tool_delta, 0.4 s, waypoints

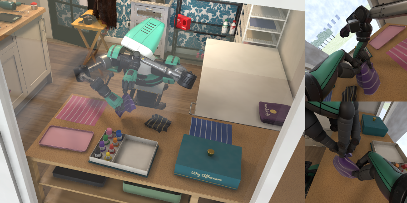R -118 1083 1410, 17 90 41, 84 9 -53, 0, tips 14 36 126, 23 50 126, 5 52 126, -10 42 56, -22 42 51. L -92 998 1446, -6 97 -22, 26 23 94, 0, tips 14 -41 125, 24 -45 124, 9 -53 127, -10 -43 56, -22 -42 51. Base. Camera 1993, 4 59 81, 100 -7 0

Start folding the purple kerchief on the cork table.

R498503498501497497500t503527490i497486494m500489494r499500500l501499500 L498501503499500500500t503475489i497507497m496514493r499500501l501501500 B500500500
